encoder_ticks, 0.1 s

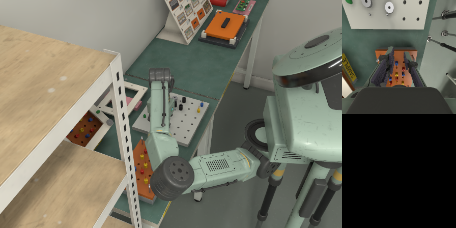R joints -42 109 70 122 -117 -96 24, 564 -150 105, -1 0 -100, -95 32 1, 24. Torso joints 570. Base. Camera 451 755 1094, 6 -71 -71, -100 -8 0
1569,3290,2849,3431,718,958,2324,24,570,0,0,2048

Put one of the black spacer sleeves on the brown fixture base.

1666,3317,2878,3392,715,982,2273,24,568,0,0,2048
